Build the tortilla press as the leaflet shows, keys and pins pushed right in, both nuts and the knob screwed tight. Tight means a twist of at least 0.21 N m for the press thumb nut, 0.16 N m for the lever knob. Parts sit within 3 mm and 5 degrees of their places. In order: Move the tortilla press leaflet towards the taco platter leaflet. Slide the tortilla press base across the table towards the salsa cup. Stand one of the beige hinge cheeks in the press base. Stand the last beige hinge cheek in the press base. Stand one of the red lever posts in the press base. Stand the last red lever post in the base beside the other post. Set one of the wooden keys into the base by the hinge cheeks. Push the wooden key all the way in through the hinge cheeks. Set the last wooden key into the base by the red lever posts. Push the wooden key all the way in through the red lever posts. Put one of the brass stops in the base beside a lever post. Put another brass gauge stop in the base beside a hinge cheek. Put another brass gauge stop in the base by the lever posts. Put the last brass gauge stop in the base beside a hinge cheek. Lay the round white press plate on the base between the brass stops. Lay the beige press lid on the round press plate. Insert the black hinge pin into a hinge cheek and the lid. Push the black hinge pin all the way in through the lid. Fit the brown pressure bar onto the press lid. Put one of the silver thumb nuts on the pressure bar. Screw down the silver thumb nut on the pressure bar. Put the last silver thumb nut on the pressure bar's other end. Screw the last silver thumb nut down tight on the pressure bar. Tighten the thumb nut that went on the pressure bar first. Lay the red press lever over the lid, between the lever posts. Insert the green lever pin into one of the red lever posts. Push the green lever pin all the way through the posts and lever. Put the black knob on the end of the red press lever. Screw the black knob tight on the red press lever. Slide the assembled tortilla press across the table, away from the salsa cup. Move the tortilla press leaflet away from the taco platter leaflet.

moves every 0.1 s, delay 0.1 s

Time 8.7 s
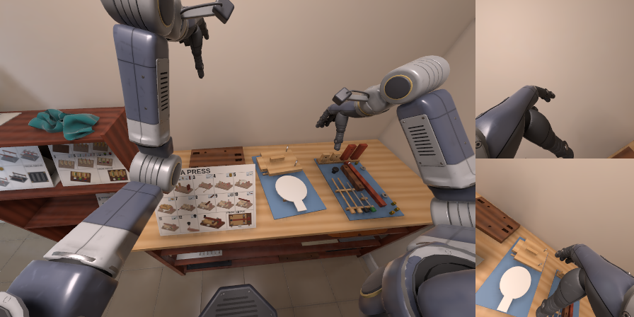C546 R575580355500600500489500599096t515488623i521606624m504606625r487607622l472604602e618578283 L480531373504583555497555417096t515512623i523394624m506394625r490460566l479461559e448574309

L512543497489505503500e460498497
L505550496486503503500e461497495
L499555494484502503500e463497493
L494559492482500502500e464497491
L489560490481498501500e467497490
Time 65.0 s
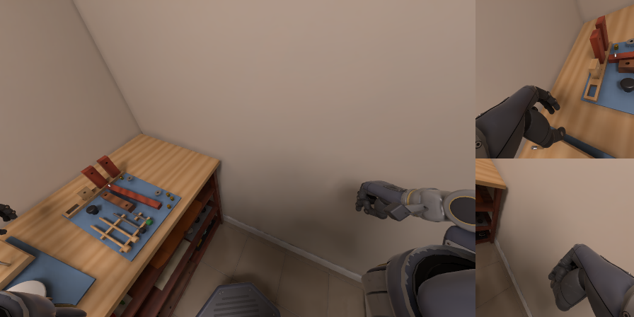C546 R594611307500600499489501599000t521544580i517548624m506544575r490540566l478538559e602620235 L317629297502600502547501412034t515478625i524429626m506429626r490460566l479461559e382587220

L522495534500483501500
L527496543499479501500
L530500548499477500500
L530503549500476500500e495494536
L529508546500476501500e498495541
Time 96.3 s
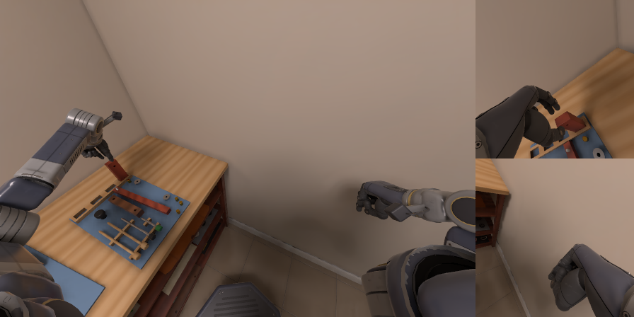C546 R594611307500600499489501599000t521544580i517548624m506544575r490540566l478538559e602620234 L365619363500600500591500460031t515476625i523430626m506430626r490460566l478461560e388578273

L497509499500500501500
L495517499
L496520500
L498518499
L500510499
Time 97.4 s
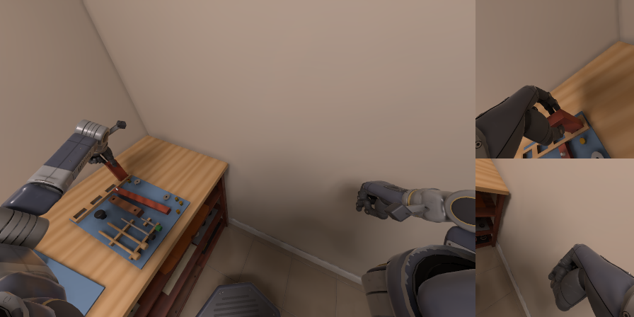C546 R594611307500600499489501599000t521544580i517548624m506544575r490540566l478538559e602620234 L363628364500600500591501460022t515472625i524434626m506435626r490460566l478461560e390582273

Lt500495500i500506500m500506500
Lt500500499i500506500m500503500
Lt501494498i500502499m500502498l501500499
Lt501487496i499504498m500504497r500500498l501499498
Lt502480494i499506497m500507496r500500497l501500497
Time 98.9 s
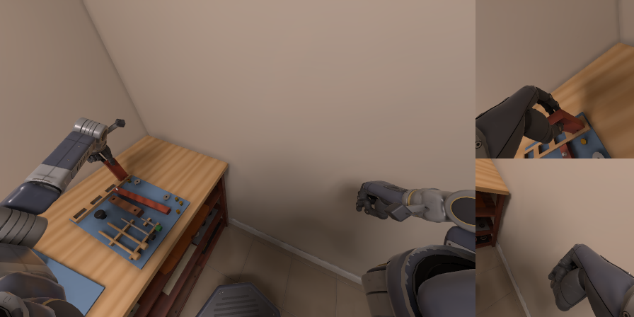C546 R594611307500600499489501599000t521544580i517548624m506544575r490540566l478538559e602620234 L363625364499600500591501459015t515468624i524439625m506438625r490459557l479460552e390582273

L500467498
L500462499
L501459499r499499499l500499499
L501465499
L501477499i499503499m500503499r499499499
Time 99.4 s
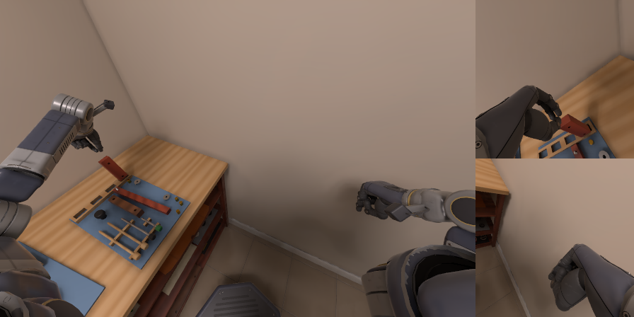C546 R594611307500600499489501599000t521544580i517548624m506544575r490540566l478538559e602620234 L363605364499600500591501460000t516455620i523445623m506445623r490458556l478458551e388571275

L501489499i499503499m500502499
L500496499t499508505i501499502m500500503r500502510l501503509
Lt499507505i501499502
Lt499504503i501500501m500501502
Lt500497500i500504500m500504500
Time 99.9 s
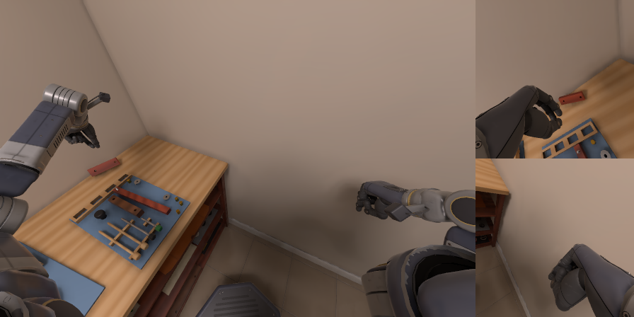C546 R594611307500600499489501599000t521544580i517548624m506544575r490540566l478538559e602620234 L363602364500600500591500460001t515461624i524444625m506446625r490460565l479461559e388570275

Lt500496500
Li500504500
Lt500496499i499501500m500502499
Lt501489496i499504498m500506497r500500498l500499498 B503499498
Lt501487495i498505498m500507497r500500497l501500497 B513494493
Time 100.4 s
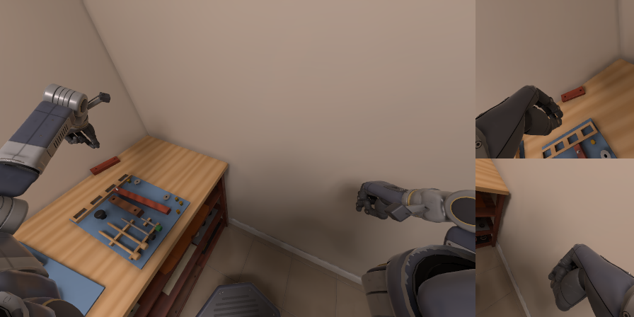C546 R594611307500600499489501599000t521544580i517548624m506544575r490540566l478538559e602620234 L363602364500600500591501460000t515458624i524448625m506448625r490460566l479461560e388570275

Lt500497499i500501500m500503499l501500497 B524489487
Li500501500r500500497l501500497 B529487484
Lt500497499r500500497 B525489487
Lr500499498l500499498 B513494493
hold
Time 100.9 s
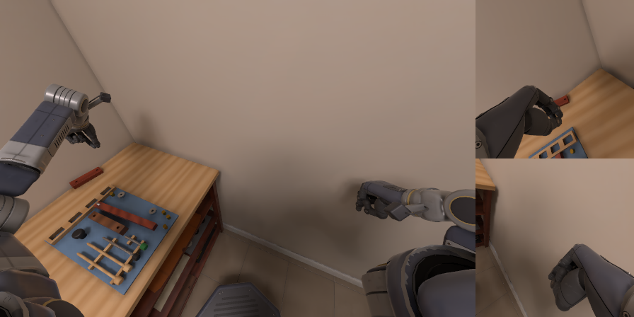C546 R594612306500600498488502599000t521544580i517548624m506544575r490540566l478538559e601619230 L363603363499600499591500459000t515457624i524448625m507449625r490460561l479460555e387569272

hold
hold
hold
Lm499502499
hold
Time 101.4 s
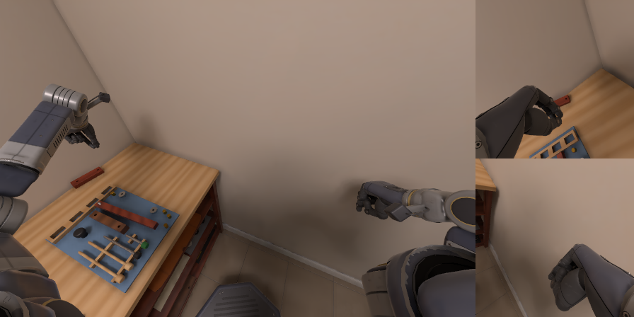C546 R594611307500600499489501599000t521544580i517548624m506544575r490540566l478538559e602620234 L363602364500600500591500460000t515457624i524448625m506449625r490459561l479460554e388570276

hold
hold
hold
R500500499 L500500499
R500505501e501504501 L501505501e501504502
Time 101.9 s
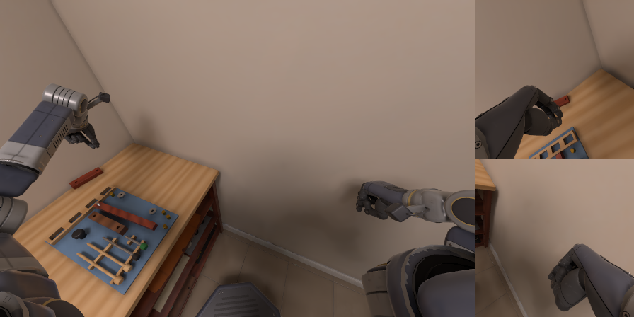C546 R594611307500600500489500599000t521544580i517548624m506544575r490540566l478538559e602620234 L363602364500600500591501460000t515457624i524448625m506449625r490459561l479460554e388570276

R500512500e501512501 L501512500e501512501
R501519499e500519500 L501519499e501519501
R501524498e497523500 L500523498e501523500
R500525499e495525500 L500524498e501524500
R500522499e497522500 L500522499e501522501
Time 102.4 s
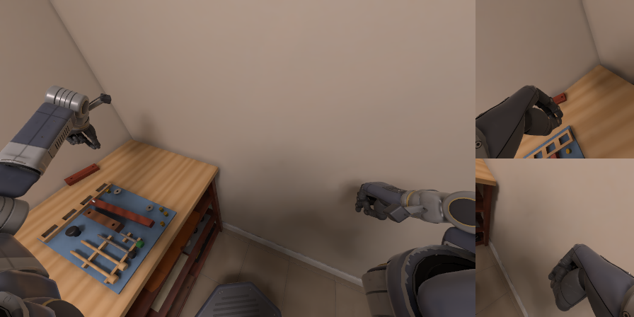C546 R594613307500600499488501599000t521544580i517548624m506544575r490540566l478538559e600621234 L363603364499600500591501460000t515457624i524448625m506449625r490459561l479460554e388571275

R501518499e502518501 L500518499e501519501
R501511499e509513502 L501511499e501514502
hold
hold
hold
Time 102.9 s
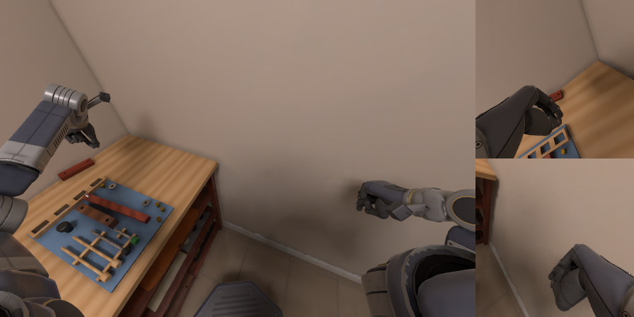C546 R594611307500600499489501599000t521544580i517548624m506544575r490540566l478538559e602619234 L363601364500600500591501460000t515457624i524448625m506449625r490459561l479460554e388569275

hold
hold
Lt503496499i500498500
R500500499 Lt521488496i504475503m501492503r500500502l500500501
Lt539475485i506444497m502459507r499498530l501502513
Lt543464471i507425479m501420495r495464558l495489539
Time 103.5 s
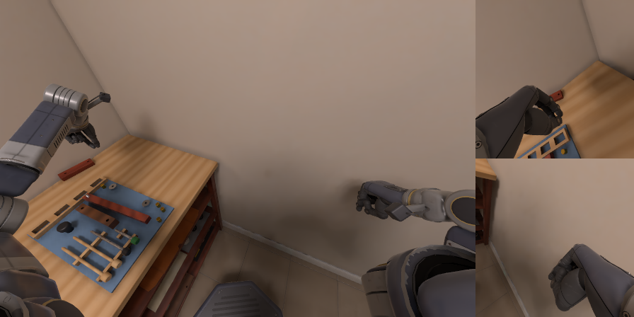C546 R594611307500600499489501599000t521544580i517548624m506544575r490540566l478538559e602620234 L363602364499600500591501460000t528451623i526433628m506445627r490460562l479460555e388570276

Lt525458461i502437471m498417479r491409542l485450546
L500499499t502461462i497464475m497445475r494403508l479418517
Li495487488r497437483l485431492
Lt496490489i496500500m499493493r501479486l495471486
Lt501506504i493518515m499515510r500499499l499497497
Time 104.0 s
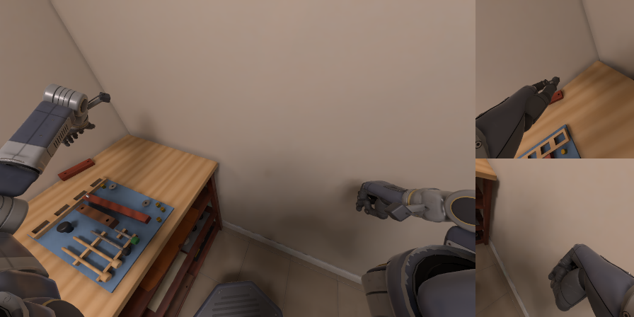C546 R594611307500600499489501599000t521544580i517548624m506544575r490540566l478538559e602620234 L363602364500600500591501460026t558397574i527360602m505352609r483362604l459383591e388570276

Lt497522513i491550526m499564516r502540517l501515509
Lt485535514i492577521m501597487r505586502l510556509
Lt472543504i497568508m502581458r507589466l517574481
Lt471537494i500538498m504538456r505554449l515557463
Li500513498r502516463l510521462
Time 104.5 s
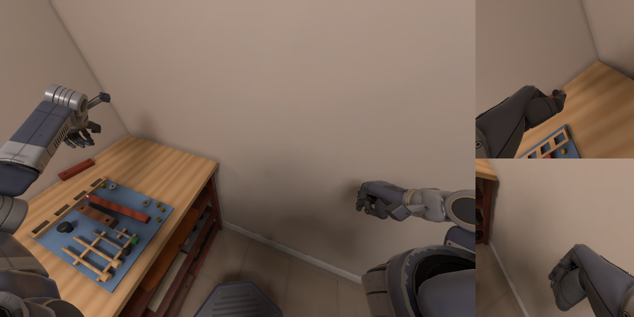C546 R594611307500600499489501599000t521544580i517548624m506544575r490540566l478538559e602620234 L363602364500600500591501460000t543430588i516434629m505448601r488444605l468440599e388570276

Lt489513498i500507498m500502493
Lt495503499i500504499m500500495r500500495l501500493
L496501498501500501500t497502498i500504499
L487505496502501504500t499501499m500500497
L476510495504503507500t499501499
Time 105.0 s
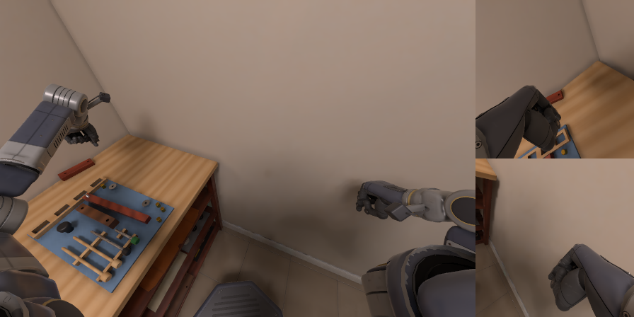C546 R594611307500600499489501599000t521544580i517548624m506544575r490540566l478538559e602620234 L362602363498600501591502459000t522455581i517451625m506456575r490459566l478461560e387571274

L465515493506504509500
L459517492507504511500
L457519491507504512500e491514476
L458520491507504512500
L459520492507504512500
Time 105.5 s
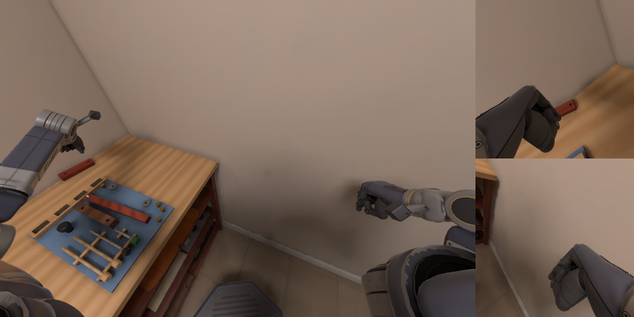C546 R594611307500600499489501599000t521544580i517548624m506544575r490540566l478538559e602620234 L341611360479597512586524454000t522456581i517452625m506457574r490459566l478461560e383579262

L462521493507503511500
L464522493507503510500
L466522493506503509500
L468522493506503509500e502512495
L472521494505503508500e503510498
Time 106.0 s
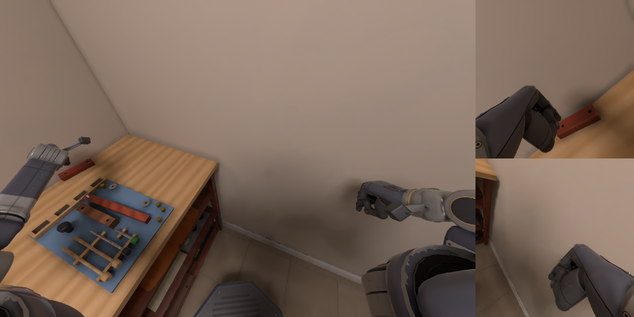C546 R594611307500600499489501599000t521544580i517548624m506544575r490540566l478538559e602620234 L320623357463590524576544453000t522456581i517452625m506457574r490459566l478461560e384588256

L478516495504502507500e504509501
L487510497503501505500
L495503498
hold
hold
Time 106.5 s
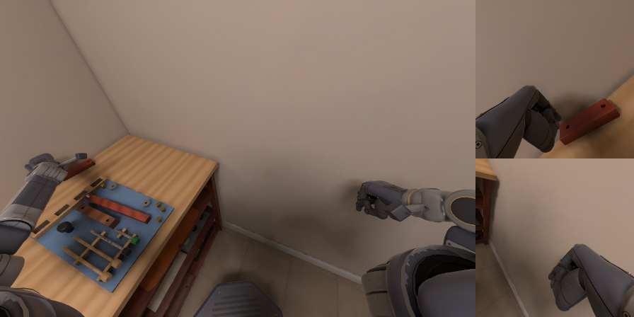C546 R594611307500600499489501599000t521544580i517548624m506544575r490540566l478538559e602620234 L311630355456585529570553453000t522456581i517452625m506457574r490459566l478461560e385590256

hold
L499506500
L497513501
L497515502
L498513501
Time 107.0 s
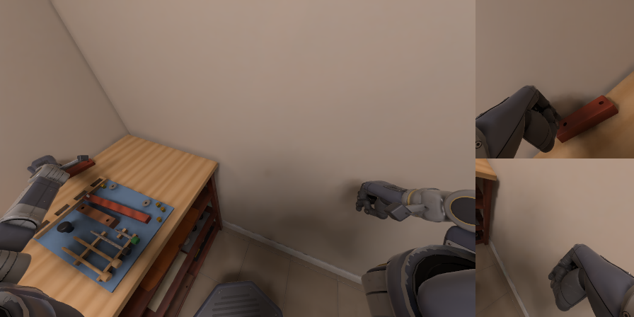C546 R594611307500600499489501599000t521544580i517548624m506544575r490540566l478538559e602620234 L310634356456585529571553453000t522456581i517452625m506457574r490459566l478461560e386592259

L499509500
L500506499
hold
L501501499
hold
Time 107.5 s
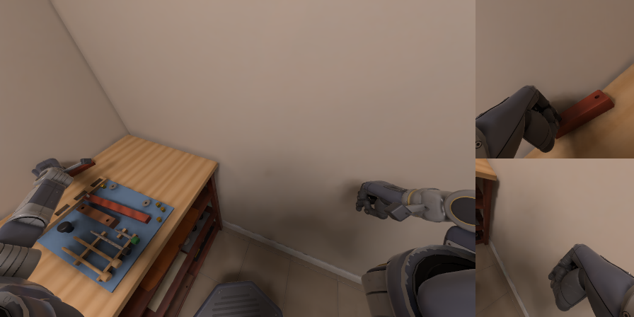C546 R594611307500600499489501599000t521544580i517548624m506544575r490540566l478538559e602620234 L310637356456585530570553453000t522456581i517452625m506457574r490459566l478461560e387593261

hold
L503501495
L507501490
L508500487
L508500486i500503499
L507500486
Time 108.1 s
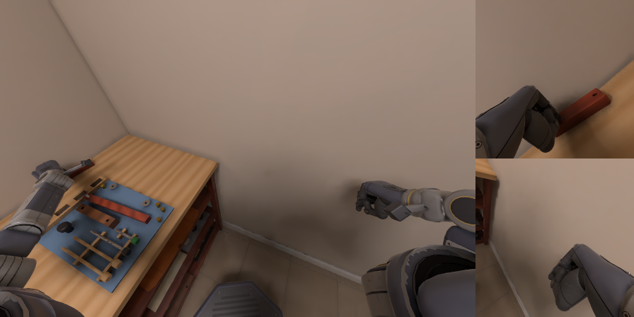C546 R594611307500600499489501599000t521544580i517548624m506544575r490540566l478538559e602620234 L312637353456585530570553453000t522456581i517450625m506457574r490459566l478461560e387595255

L506500486i501503499e497502484
L506500484
L505500481i501503499
L504501478i500503499
L503501477i500504499
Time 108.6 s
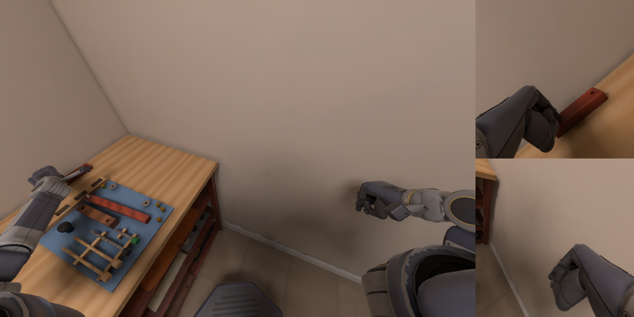C546 R594612307500600499489501599000t521544580i517548624m506544575r490540566l478538559e602620234 L316637344455584530570553453000t522456581i518451625m506457574r490459566l478461560e386599242

L503501476
L502500476
L502501476e501503478
L503501477i500501500e501501478
L503501476
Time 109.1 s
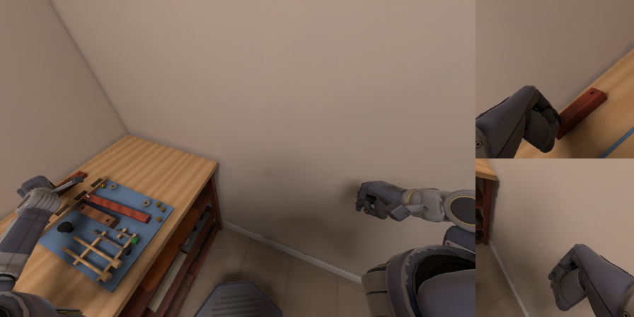C546 R594611307500600499489501599000t521544580i517548624m506544575r490540566l478538559e602620234 L318637332455584530570554453000t521456580i517454624m506457574r490459566l478461560e387601230

L502501477i500501500
L502501480i500501500
L502501485500500499500
L501501491
hold
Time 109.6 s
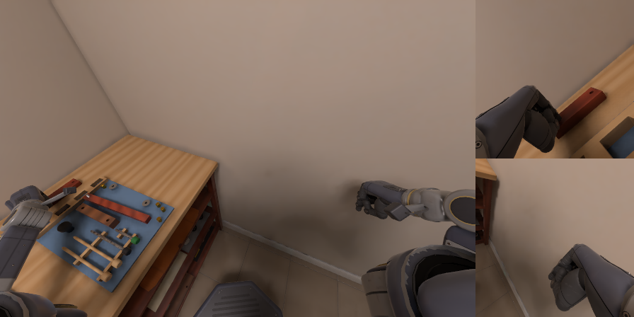C546 R594611307500600499489501599000t521544580i517548624m506544575r490540566l478538559e602620235 L319637323456585530571553453000t522456581i517452625m506457574r490459566l478461560e390603222

hold
hold
L499493500i500503499
L499485500500500499500
L499485502502500493500i500501500
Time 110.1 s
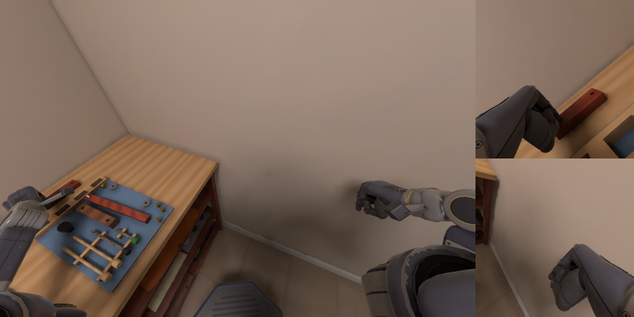C546 R594611307500600499489501599000t521544580i517548624m506544575r490540566l478538559e602620235 L319635322457585530571553453000t522456581i517453624m506457574r490459566l478461560e389601221

L499491502504499486500i500499500e486475501
L499494502505499481500
L498496502506499479500
L498497502506499478500
L498498502506499478500
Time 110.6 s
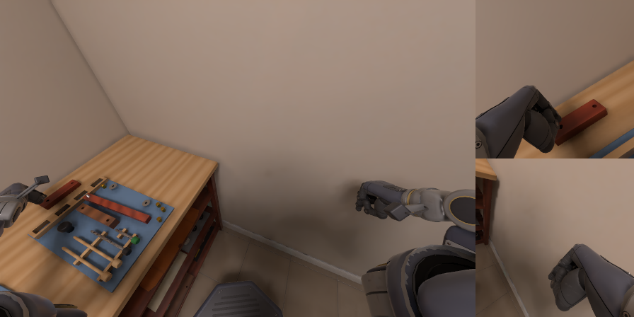C546 R594611307500600499489501599000t521544580i517548624m506544575r490540566l478538559e602620235 L319632324487591538586530459000t521456580i518455624m506457574r490459566l478461560e382587222

L498498503507499478500
L498498503507499478500i500498501
L499498502506499481500
L501498502505499485500
L501499501503500492500e499499505
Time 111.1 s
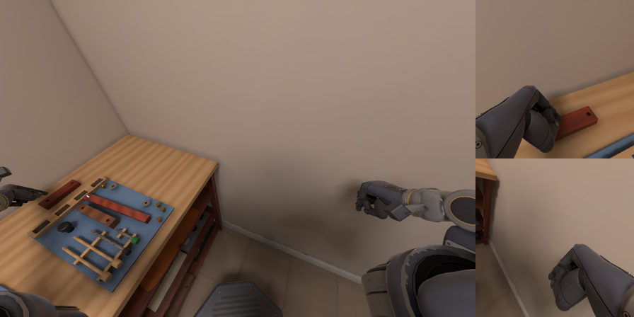C546 R594611307500600499489501599000t521544580i517548624m506544575r490540566l478538559e602620234 L319632326518585549593502463000t521456580i518453624m506457574r490459566l478461560e380585227

hold
L500499499500500500500
L501499499
Li499499500
Lt499500507i498491502
Lt498508529i498478504
Lt495532543i496457503
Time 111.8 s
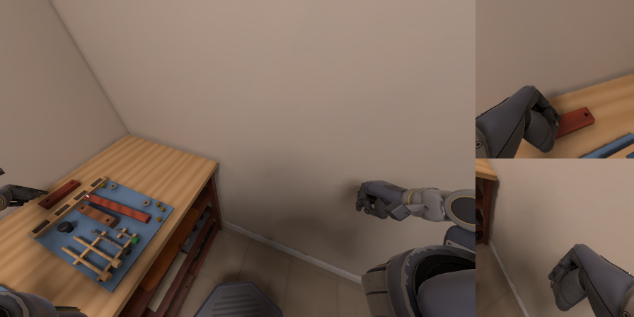C546 R594611307500600499489501599000t521544580i517548624m506544575r490540566l478538559e602620235 L319632327520585549593500463000t521456585i517450625m506457574r490459566l478461560e380584228

Lt494551534i498450498l501500500
Lt496545515i500463496
Lt498527499
Lt500511497i501491497
hold
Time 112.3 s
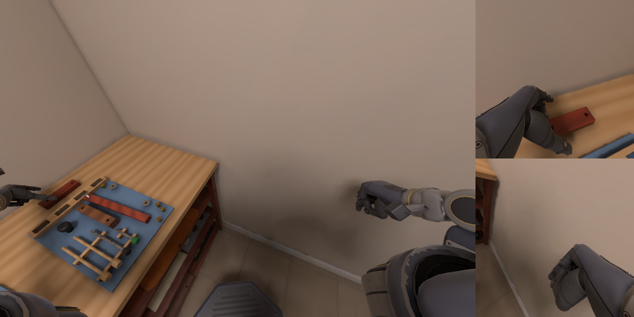C546 R594611307500600499489501599000t521544580i517548624m506544575r490540566l478538559e602620235 L319632327520585549593500463066t515509624i515398625m506457574r490459566l478461560e380584228

hold
L503502501500499500500t500487501i500507500
L505505502500498500500t500482501i500511500
L504504501t500484501i500511500
Lt500486501i500511500
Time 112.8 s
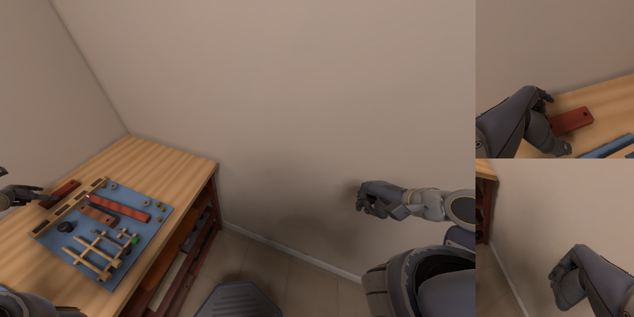C546 R594611307500600499489501599000t521544580i517548624m506544575r490540566l478538559e602620235 L320633327519585550593500464050t515498624i515408625m506457574r490459566l478461560e380584228

L501499499t500492500i500511500
Lt500494500i500505500
Lt500497500i500505500
Lt500497500i500503500r500500499l501500499
Lt500499500i500502500r500501500l501500500
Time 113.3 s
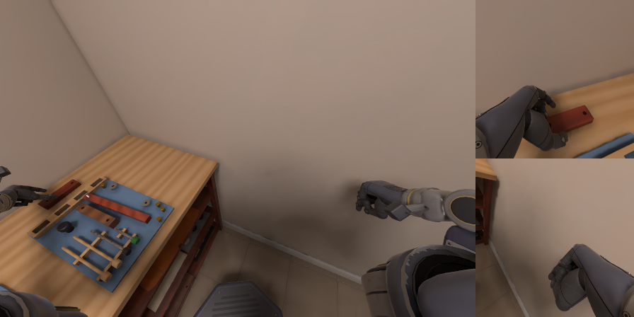C546 R594611307500600499489501599000t521544580i517548624m506544575r490540566l478538559e602620235 L320633327519585550593500464034t515487624i515419625m506457574r490459566l478461560e380584228

Lt500496500i500505500l500500499
Lt500501500i499500500l500499500
Lt500501500
Li500498500r500499500
hold
Ll500501500
L501502501
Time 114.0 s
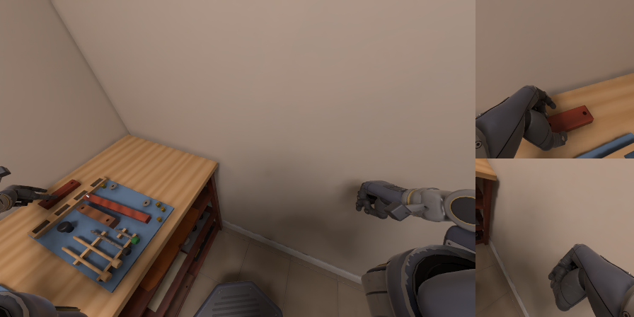C546 R594611307500600499489501599000t521544580i517548624m506544575r490540566l478538559e602620235 L320633327519585550593500464032t515486624i515421626m506457574r490460566l479460559e380584228

L502508504
L503512506
L504511506501500500500
L504509506
L503508504
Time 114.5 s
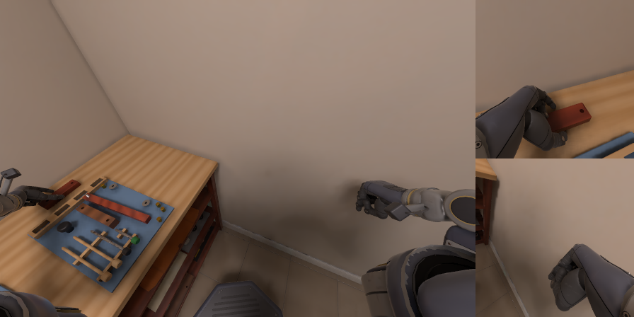C546 R594611307500600499489501599000t521544580i517548624m506544575r490540566l478538559e602620234 L321638330520584550593500464032t515486624i515421626m506457574r490460566l478461559e381587230

L502506503
L502503502
hold
hold
L501500499t500495500i500505500
hold
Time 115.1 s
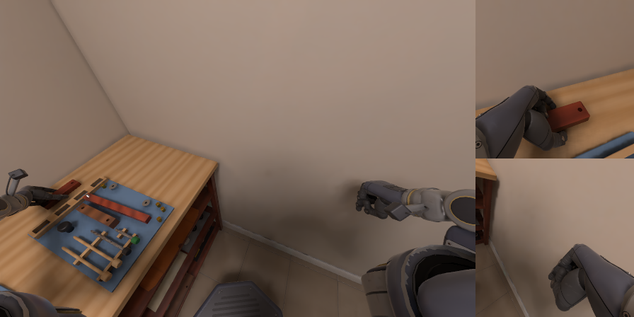C546 R594611307500600499489501599000t521544580i517548624m506544575r490540566l478538559e602620235 L322641332519584550593500464032t515486624i515421626m506457574r490459566l478461559e381588232

Lt500495500i500505500
Lt500496500i500505500
Lt500496500i500505500
Lt500496500i500505500
Li500504499
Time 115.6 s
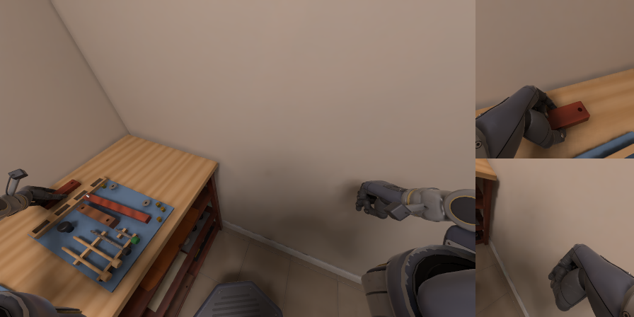C546 R594611307500600499489501599000t521544580i517548624m506544575r490540566l478538559e602620235 L322641332519584550593500464022t515480625i515429625m506457574r490459566l478461559e381588232

Lt501490498i501511497m500500498r500500498l501499498
Lt501482496i502518495m500500497r500500497
Lt501480495i502520495m500500497l501499497
Lt501479495i502520495m500500497r500500497
Lm500500497r500500497l501500498
Lm500500497l500500498
Lm500500497r500500497l500500498
hold
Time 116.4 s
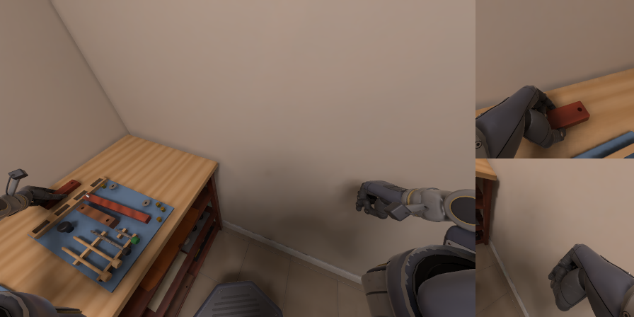C546 R594611307500600499489501599000t521544580i517548624m506544575r490540566l478538559e602620235 L322641332519584550593500464020t515479624i514430625m506457568r490459561l479460555e381588232

L501496499m500500497r500499497l500499498
L500487499
L500477500t501482496i503517496m500500497r500499497l500499498
L501473500t500488498i502511498m500499498l500499498
L501472499t500490498i502510498r500499498e495484496
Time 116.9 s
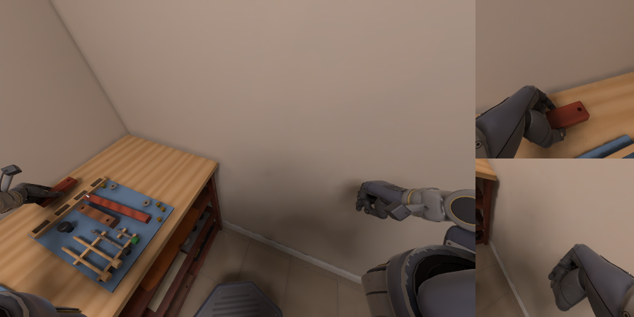C546 R594611307500600499489501599000t521544580i517548624m506544575r490540566l478538559e602620234 L322633332519584550593500464021t515479624i515429625m506456564r490458557l478459552e380585231

L500473497t501488497i502512497m500499499
L500477496497501501500t501485497i502515497r500499499
L500486496490501504500t501483496i502516496
L500492495485500506500t501481496i502518496
L499495494484500507500t502479495i503520495
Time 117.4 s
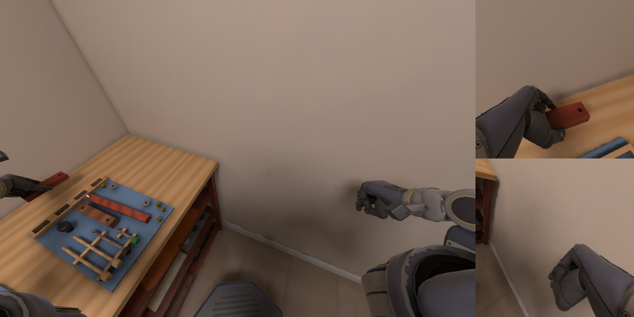C546 R594611307500600499489501599000t521544580i517548624m506544575r490540566l478538559e603619235 L321624329515591539593500464021t514479624i515429625m506455563r490457556l478458551e377575231

L499496493484500507500
L499497492484500507500e498479513
L499496492484500507500i502520494e499480514
L499496492484500507500e499481517
L500497492483500506500e501484518
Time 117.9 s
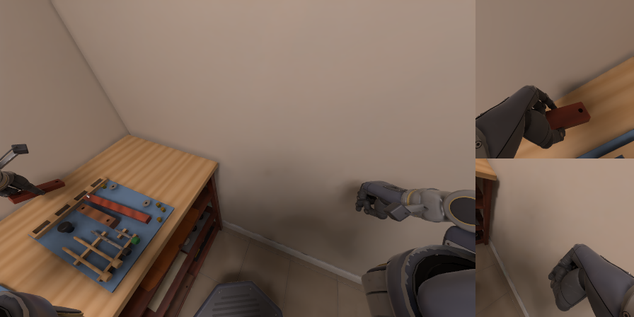C546 R594611307500600499489501599000t521544580i517548624m506544575r490540566l478538559e602620234 L320623325503600509593500464021t514479624i516430625m506455563r490457556l478458551e376565239

L500497492483500506500
L499497493484500507500
L499499492484500507500
L499499492484500507500
L500500492484500507500
